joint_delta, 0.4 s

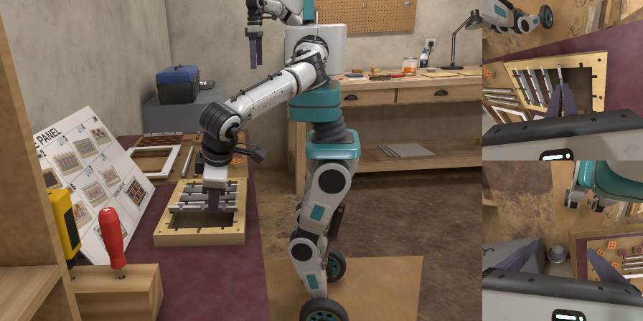R joints 135 54 -100 124 -54 98 -110, 310 -208 281, 0 0 -100, 0 100 0, 128. L joints 100 96 -118 39 127 -89 -48, 243 716 49, 24 -36 -90, -16 90 -41, 5. Torso joints 386. Base. Camera -19 1447 450, 23 -91 -35, -97 -23 -5

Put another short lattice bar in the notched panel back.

R500499500499500500501500 L499544564606395536584495 B500500500
